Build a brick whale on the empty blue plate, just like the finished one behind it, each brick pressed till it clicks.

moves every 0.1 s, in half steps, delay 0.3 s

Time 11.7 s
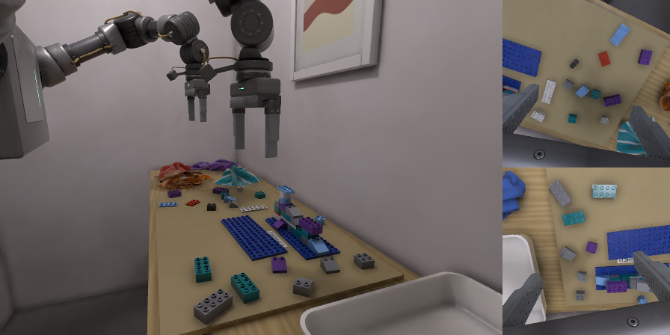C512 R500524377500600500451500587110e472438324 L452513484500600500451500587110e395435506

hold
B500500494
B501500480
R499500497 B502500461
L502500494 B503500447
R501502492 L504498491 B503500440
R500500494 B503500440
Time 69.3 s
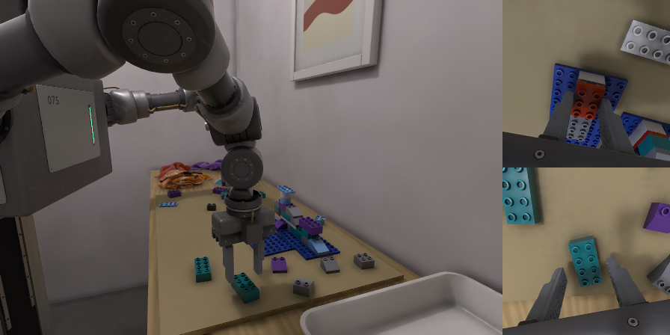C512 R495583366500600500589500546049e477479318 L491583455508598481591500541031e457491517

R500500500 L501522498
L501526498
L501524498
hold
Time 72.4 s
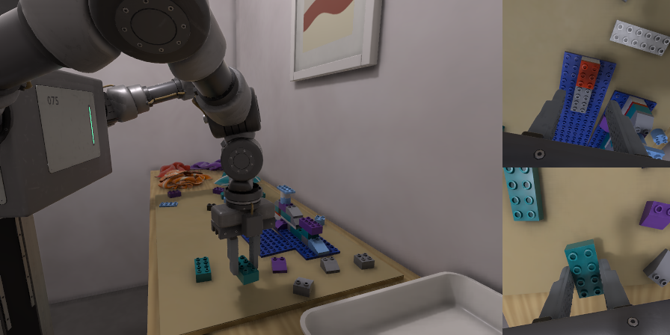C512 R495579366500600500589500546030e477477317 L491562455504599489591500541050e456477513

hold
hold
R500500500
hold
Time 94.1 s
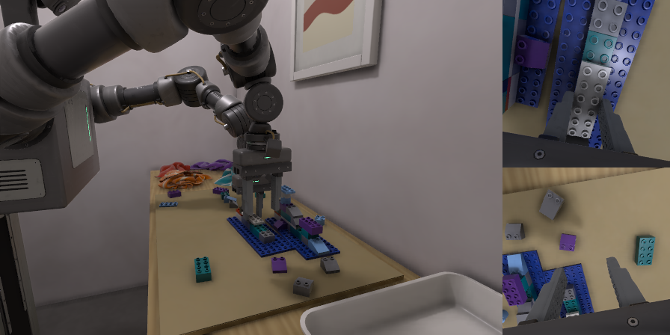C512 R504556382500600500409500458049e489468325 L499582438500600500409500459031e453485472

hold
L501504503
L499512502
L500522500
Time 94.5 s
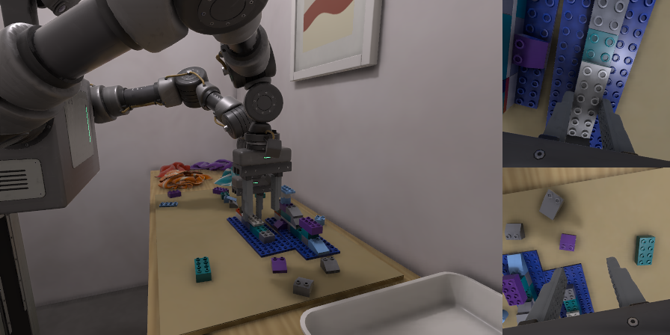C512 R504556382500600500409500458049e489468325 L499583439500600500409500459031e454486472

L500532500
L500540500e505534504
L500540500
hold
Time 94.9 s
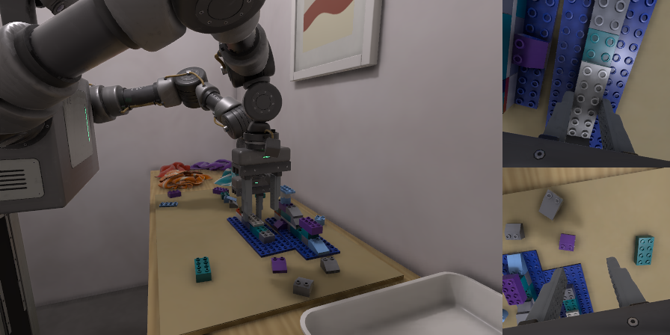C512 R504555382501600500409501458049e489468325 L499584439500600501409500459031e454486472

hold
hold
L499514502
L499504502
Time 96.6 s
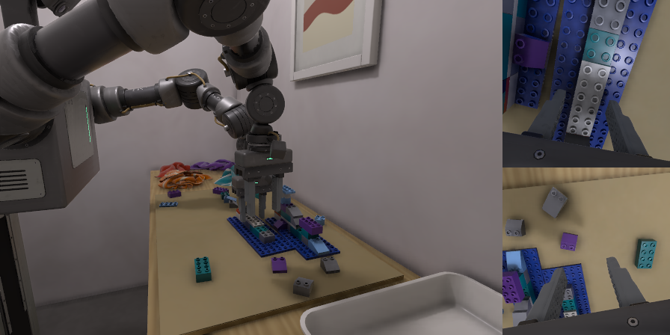C512 R505557382500600500413500450049e490469326 L499582439500600500409500459050e453486474

R512518507500414500500 L465504602499506502500
R513518505500414500500 L464508604499508502500
R512518503500414500500 L462508603500508500500
R511518504501414498500 L461506601500506500500
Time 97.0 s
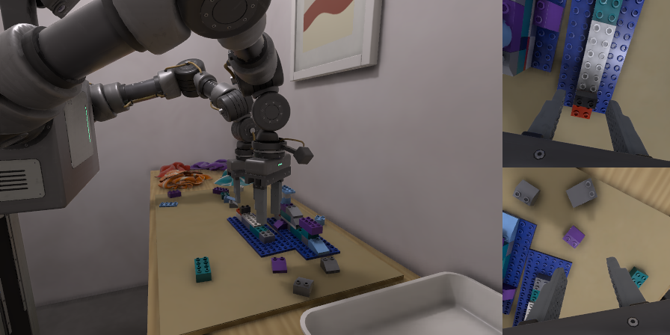C512 R508560383500600500453500412049e490468329 L494573452500600500408500460050e449477487

R509518504501414498500e502498516 L461506601502506501500
R509520504500412500500e505510509 L463506602502508501500
R507520503500414500500e507516505 L463506602500508500500
R506522502500414500500 L464508600500506500500e450514581
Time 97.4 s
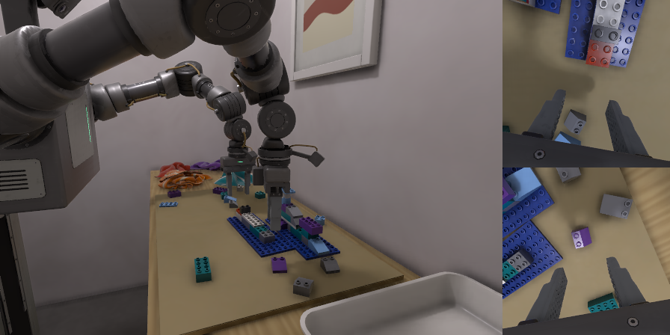C512 R511564384500600500511500401049e491469332 L486574473500600500406500465050e442476506

R506520502501414498500e507518503 L463506602500506500500e447516578
R504520501500414500500e508522501 L464508600e447522571
R504522500500414500500 L468516589e454528561
R504522501500416500500e505516504 L475524567502502501500e467530545
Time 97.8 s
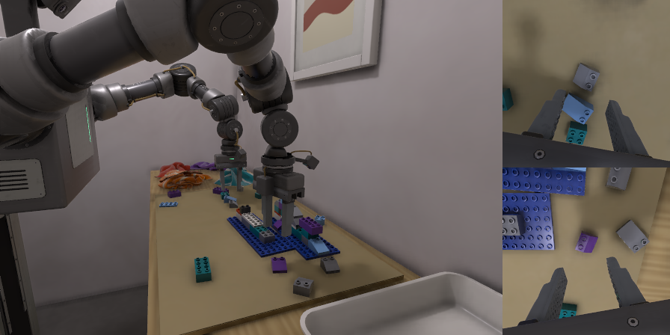C512 R512568385500600500567500425049e492471334 L479576493500600500405500469050e432476523

R504522501500428500500e506520500 L486528540
R503524499500444500500e506520500 L494526515
R503530499500464500500e507520505 L499516502
R502534501500482500500 L500506500500500500500
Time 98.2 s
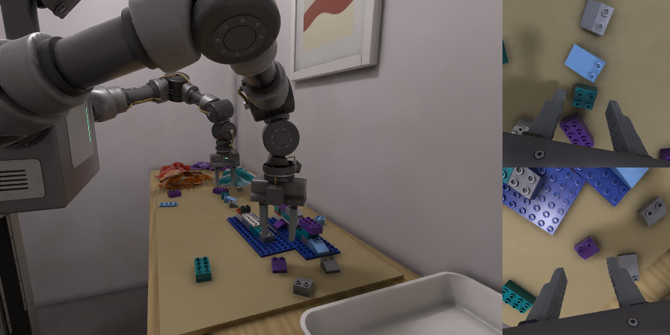C512 R513573386500600500597500476049e493475334 L472579511500600500404500472050e423481535

R499534502
R500528500
R500516500
R500506500
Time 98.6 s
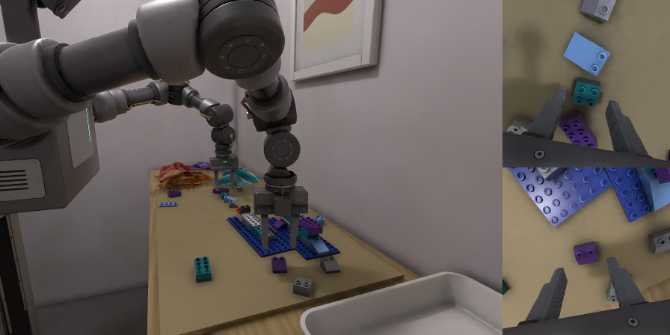C512 R514579386500600500600500505049e495479335 L471582513500600500404500472050e422483536

hold
hold
R501514498
R501528498
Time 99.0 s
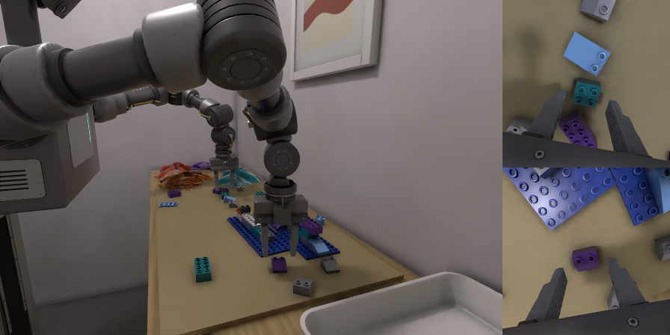C512 R514583386500600500600500505049e495482336 L471582513500600500404500472050e422483536

R499534497
R501526498
R501514498
hold
hold
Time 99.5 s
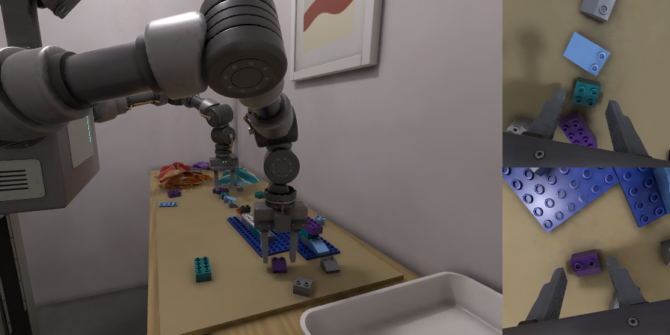C512 R514587386500600500600500505049e496485336 L471583513500600500404500472050e422483536

R500500500501500498460
R500500500501500498460
R499500502500500500460
hold
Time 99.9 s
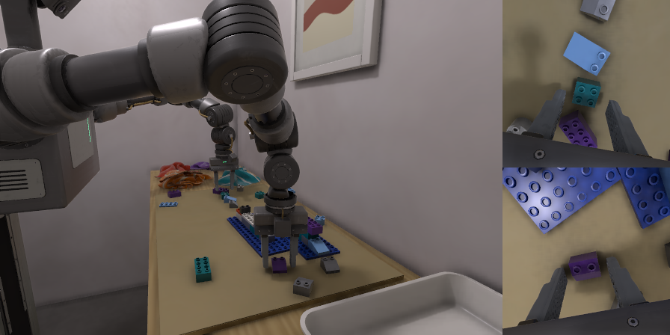C512 R514589385500600500600500505049e496486336 L471582513500600500404500472050e422483536

R500500500500500500464
hold
hold
hold
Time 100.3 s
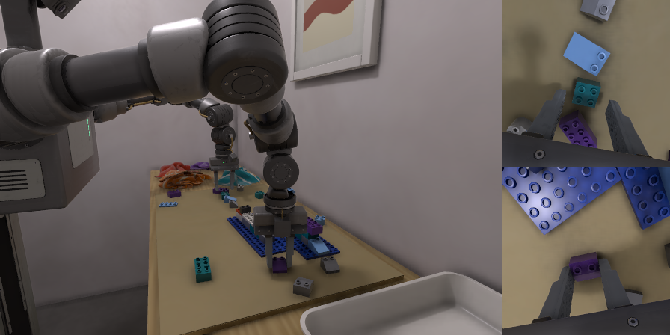C512 R514589386500600500600500505031e496487337 L471582513500600500404500472050e422483536

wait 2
R496480505
R491462516
R479454546500506500500
R466460573500518500500
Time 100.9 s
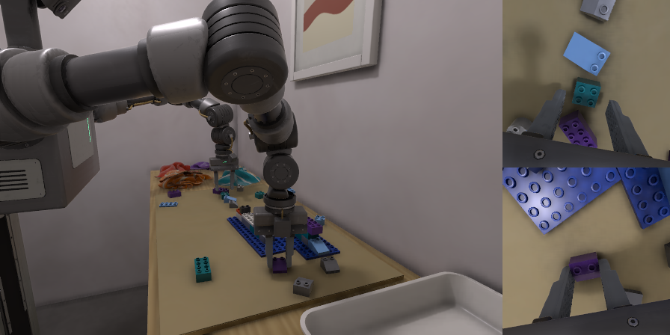C512 R514589385500600500600500505030e496487336 L471583513500600500404500472050e422483536

R458470587500542500500
R457478590499564502500e499494573
R457484590499580502500
R457484590500588500500
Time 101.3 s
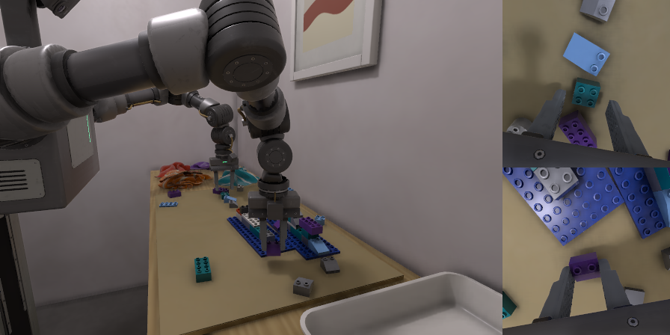C512 R510581394501600500600499500030e496482342 L471582513500600500404500472050e422483536

R457486590501590498500
R458486593503586499500
R459494591502574501500e483510584
R460506589500560500500e476498587
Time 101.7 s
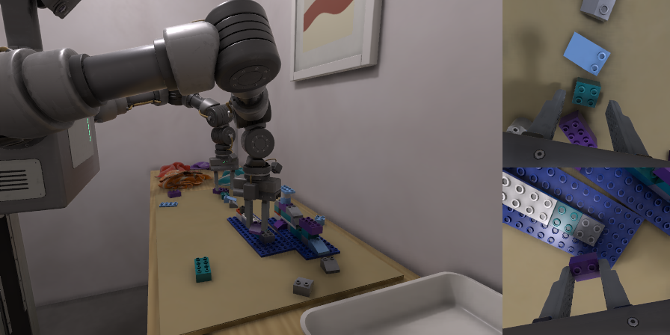C512 R501577412500600499587500450030e495482357 L471583513500600500404500472050e422483536

R469528578500538500500e474508585
R480544559500520500500e483530564
R493548534
R499540513
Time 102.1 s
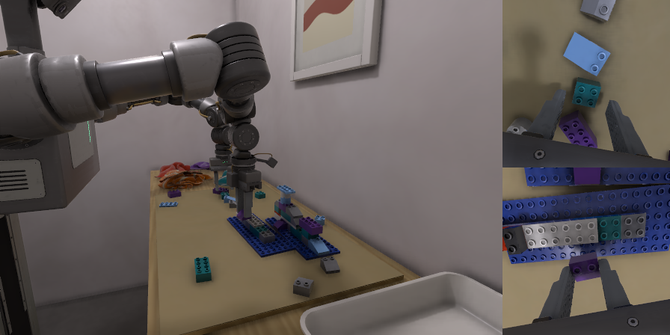C512 R492576431500600500549500413030e491484374 L471583513500600500404500472050e422483536

R502520501
hold
hold
R500500500
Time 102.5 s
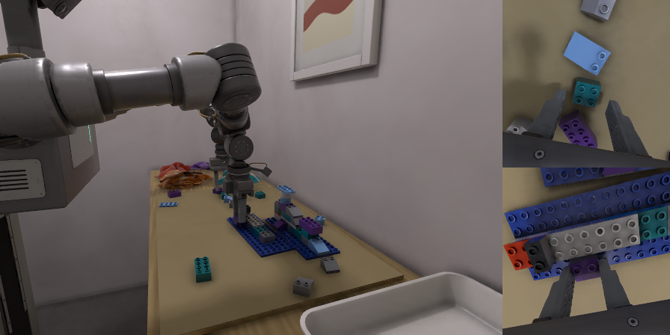C512 R489585439500600500541500409030e489490384 L471583513500600500404500472050e422483536

hold
hold
R502502501
hold
R502504501
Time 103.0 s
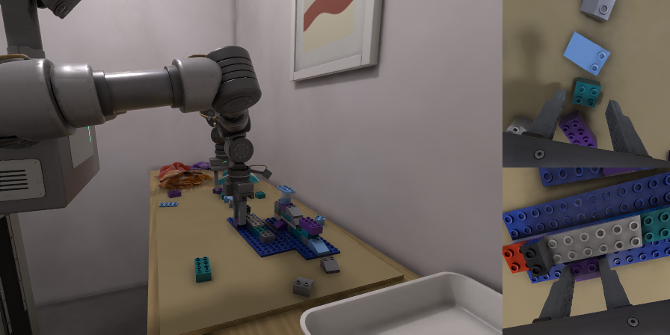C512 R490586439500600500541500409030e489491383 L471583513500600500404500472050e422483536

R502504501
R501504503
R501506503
R500512500
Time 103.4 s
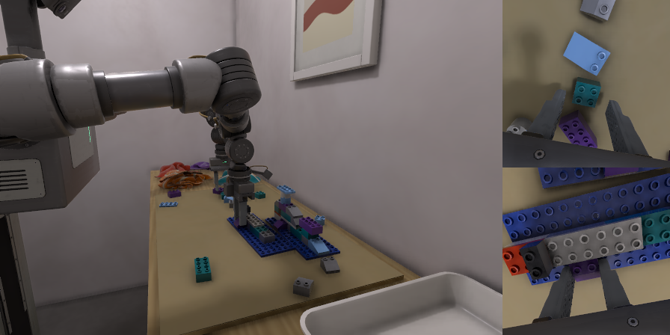C512 R490586439500600500541500409030e489491384 L471583513500600500404500472050e422483536

R498516499
R498522499
R498520499
hold
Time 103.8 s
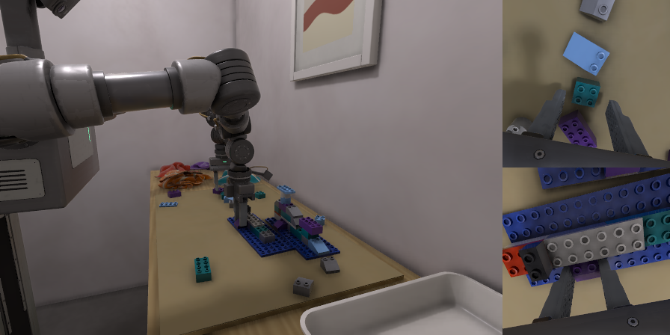C512 R490587439500600500541500409030e489492384 L471582513500600500404500472050e422483536

hold
R500512500 L504518500
R500504500 L504534500499502502500
R500502500 L503538499
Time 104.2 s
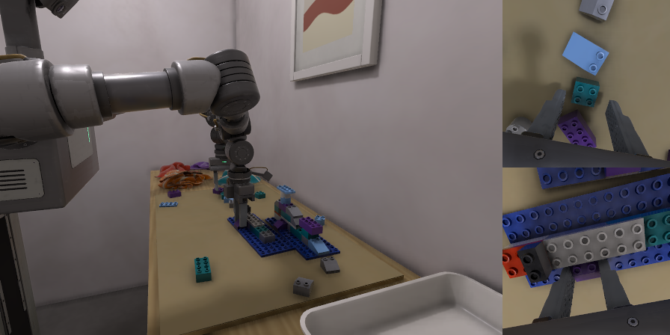C512 R490587439500600500541500409030e489492384 L471582513500600500404500472050e422483536

R500500500 L503530499
L500516500
R500500500500500500500
hold
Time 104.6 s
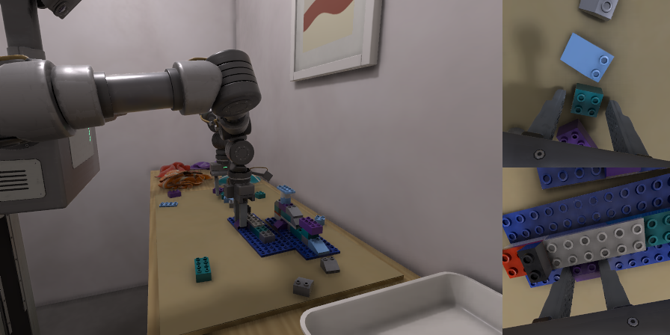C512 R490587439500600500541500409030e489492384 L471588513499600500404499473050e424487536

R498500499500500500519 L500500500501500498460
L500500500501500498460
L500500500500500500460
R500500500 L501498498500500500468
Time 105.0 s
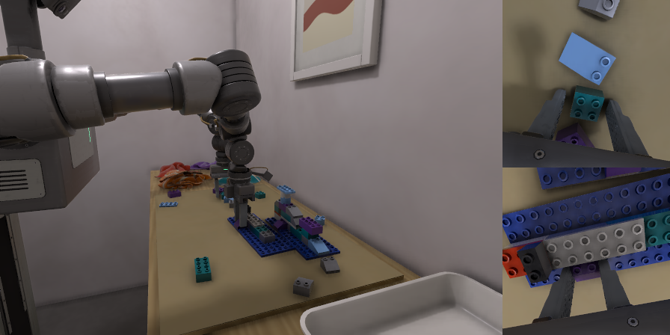C512 R490587439500600500541500409030e489492384 L471590513499600500404499473050e424488536

hold
L500500500500500500500
hold
L498500499
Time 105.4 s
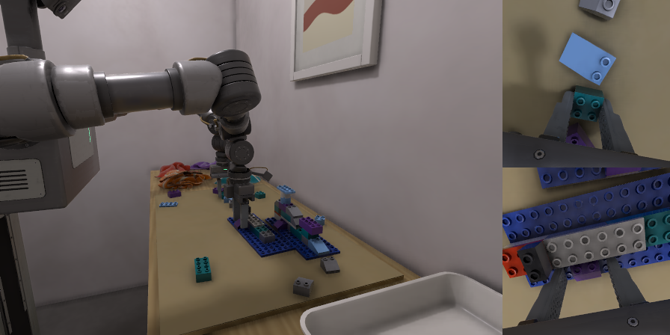C512 R490587439500600500541500409049e489492384 L471590513500600500404500473031e424488536

hold
hold
R499482497 L500482500
R497462490 L502462494
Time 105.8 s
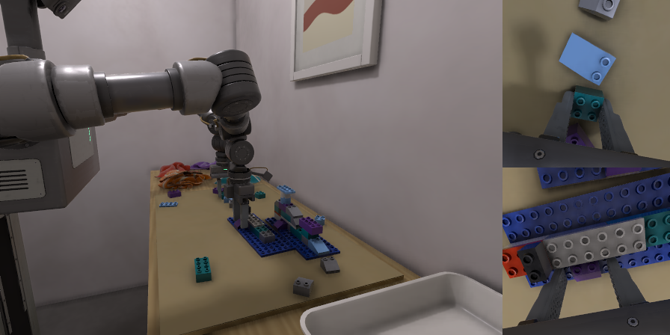C512 R490587439500600500541500409049e489492384 L471590513500600500404500473031e424488536

R491452468500506500500 L509442473
R481456445500516500500 L515436448500498500500
R478470433500536500500 L525446422500496500500
R479484429500558500500e515476437 L531464407499492502500
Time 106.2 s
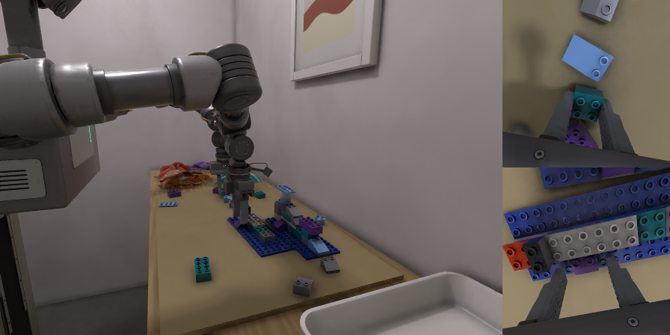C512 R490583438500600500541500409049e489490383 L472585512500600500404500473031e424486536

R478494431500574500500e511476442 L532482399499490502500
R476498430499582502500e511488440 L534492399500488500500
R476498432499586502500e514506439 L532496401500488500500
R476500430500586500500e512508438 L532496399500488500500
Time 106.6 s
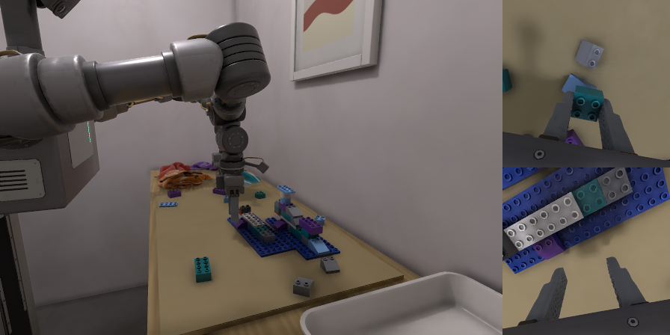C512 R485577425501600500511500401049e493485371 L477575496500600500405500469031e429480528

R476502430500586500500e505490444 L533498397500492500500
R476500430500586500500e500480446 L532504401501494498500
R476500432499586502500e500488446 L527512416
R476500432499582502500 L523520434498498499500
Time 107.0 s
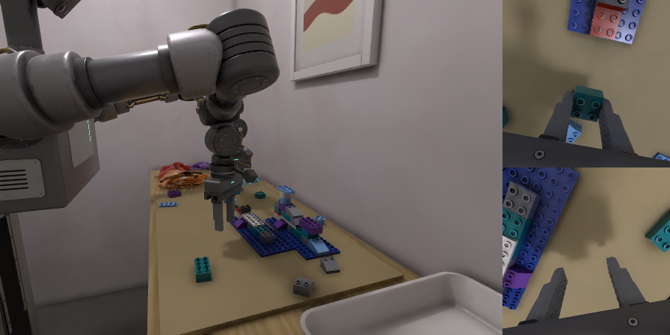C512 R481577410501600500453501412049e495484358 L484574476499600500408499461031e440480514

R476502432499572502500 L515524458
R478506433500556500500 L506524479
R477512435500536500500 L502516494
R479516440500518500500
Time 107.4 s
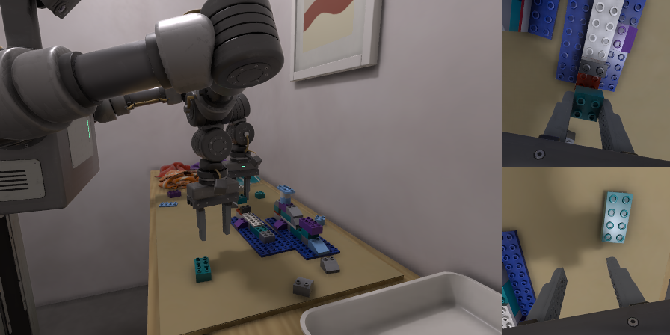C512 R476577396500600500412500453049e496482346 L490577459499600500409499459031e448483499

R484522459497506501500
R493524480
R498516495
R500506500500500500500
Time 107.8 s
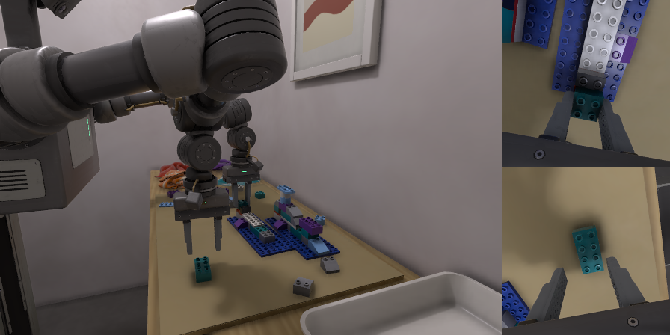C512 R472580383500600501403501474049e496484335 L490580458500600500409499459031e449486496

hold
hold
R500500500 L501500498
L503504497
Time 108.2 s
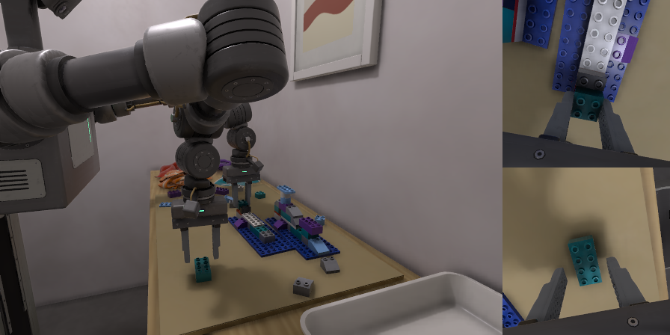C512 R471583382500600500403500474049e496487334 L490580458500600500409499459031e449486497

L503506497
L501506498
L501504498
L503502499
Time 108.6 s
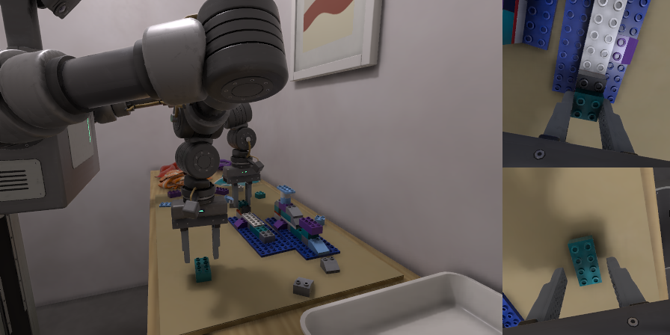C512 R471583382500600500403500474049e496487333 L491580458500600500409499459031e449486496

L502506501
L500512500
L500518500
L500522500
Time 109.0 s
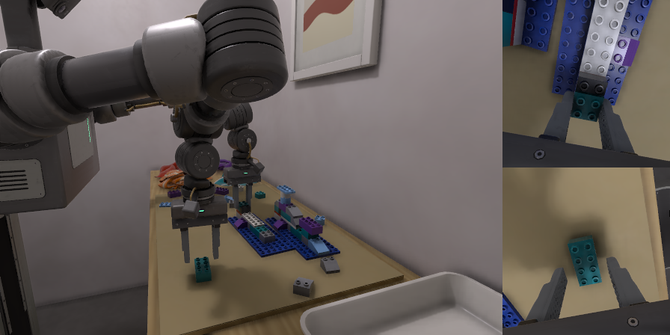C512 R471583382500600500403500474049e496487333 L491581457499600500409499459031e449487495

hold
L500518500500500500500
hold
hold
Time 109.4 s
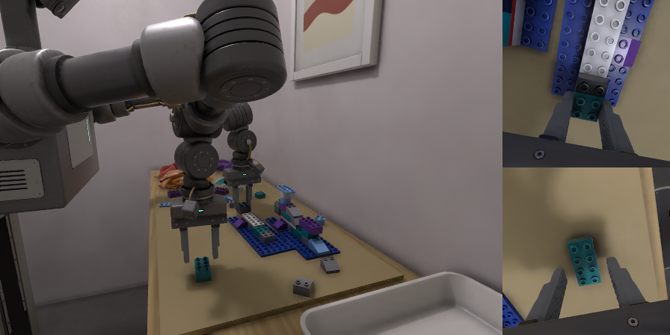C512 R471582382500600500403500474049e496487334 L491582457500600500409500459031e450487495

R504518501 L500510500
R504534501500502500500 L500504500
R502536501 L500500500
R502528501
Re502510501
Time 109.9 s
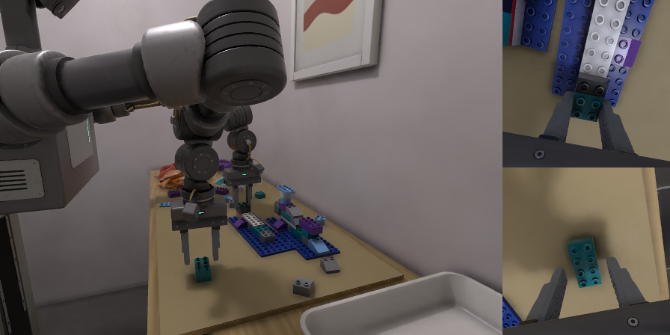C512 R471585382500600500403500474049e496488334 L491582457500600500409500459031e450487495

hold
hold
R499500502500500500460 L500500500500500500519
R500502500500500500460
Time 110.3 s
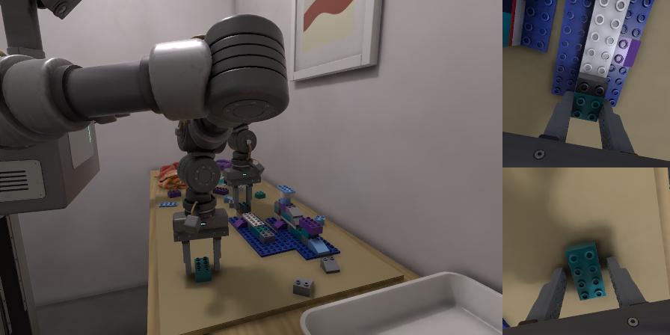C512 R472590382500600500403500475049e497493334 L491582457500600500409500459031e450487495

R500502500500500500460
R498500499500500500460
hold
hold
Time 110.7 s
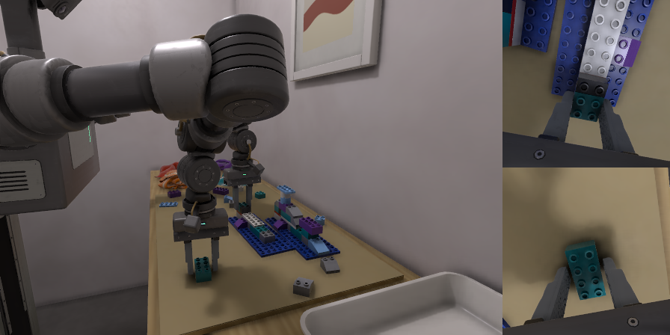C512 R472590382500600500403500475034e497493335 L491582457500600500409500459039e450487495

hold
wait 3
R502482505 L497480503
R507464514 L491462507
R520456542e498458525 L467452528500496500500
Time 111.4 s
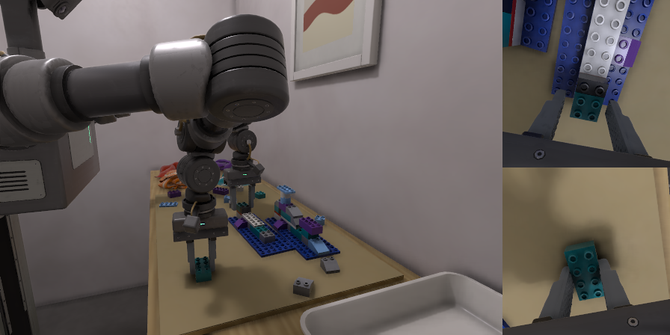C512 R472590382500600500403500475030e497493335 L491582457500600500409500459050e450487495

R534460572500498500500e498460553 L443456550500488500500
R543468595500494500500 L427470568500468500500e456470588
R545476602500490500500 L420488575500450500500
R546482600500488500500 L416500574499436502500
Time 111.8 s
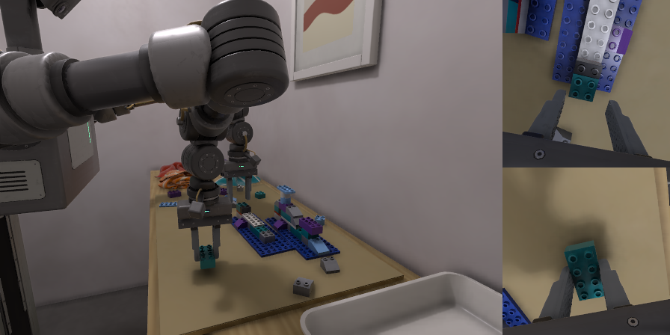C512 R474583387500600500403500475030e497488337 L487574461500600500409500457050e447483499

R548486599501488498500 L415502571499428502500
R546486599501488498500 L417504572499426502500e438492578
R546486600503488499500 L416504574500424500500e432480572
R548488601503490499500 L416502574501424503500
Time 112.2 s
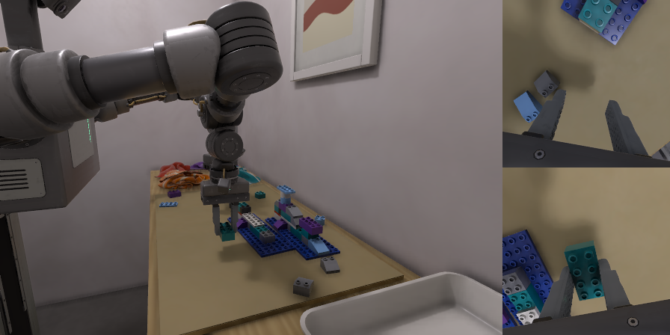C512 R483578408499600499405499468030e496484352 L470572475500600500431500428050e437480518

R545492596501492498500 L418502570499426502500
R538504587 L420504571499426502500
R531514573 L416504574500424500500
R516522545 L417502572502426501500
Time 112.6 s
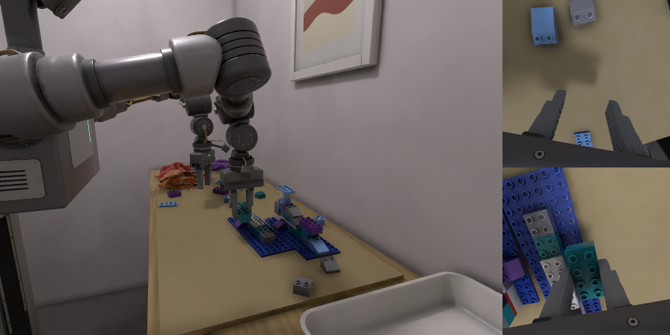C512 R493576429499600500408500461030e493483370 L453572490500600500477500403050e423478534

R504524521 L418502570502428501500e401510559
R500518504 L418506570501438503500e393514556
L420514569499452502500e390522548
R500500500 L432526561500470500500
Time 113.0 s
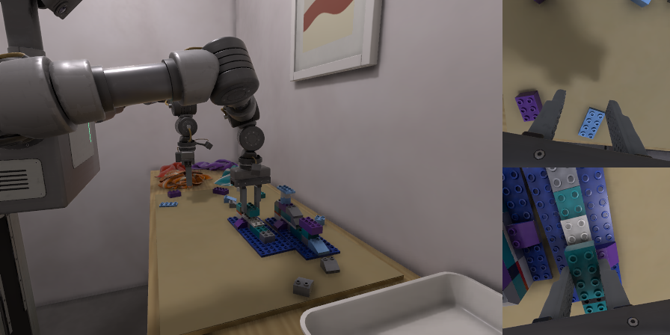C512 R498579442500600500408500460030e488486385 L436573505500600500530500405050e405481548

L446536547500484500500
L470536527
L487530510
L499518502502500501500
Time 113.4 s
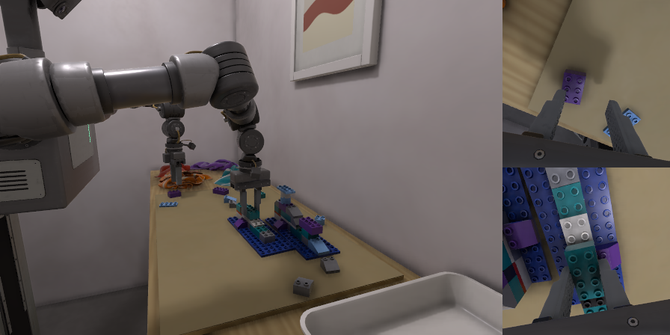C512 R498580442500600500408500460030e488488386 L421577518501600499557499418050e383486558

hold
hold
hold
R499500502
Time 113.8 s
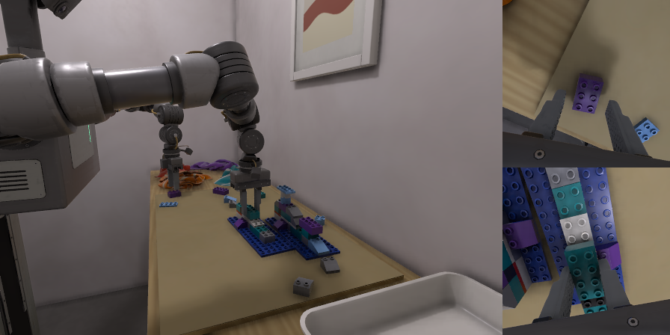C512 R498580442500600500408500460030e488488386 L418582520500600500558500419050e378490560

R499502504
R499504504
R499504502
R502504501
R501504503
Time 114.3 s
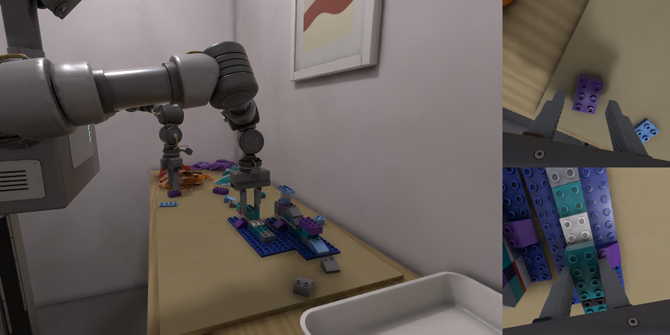C512 R498580443500600500408500460030e487488386 L418582520500600500558500419050e378490560

R500512500e499500504
R500522500
R498530499
R500538500499500502500
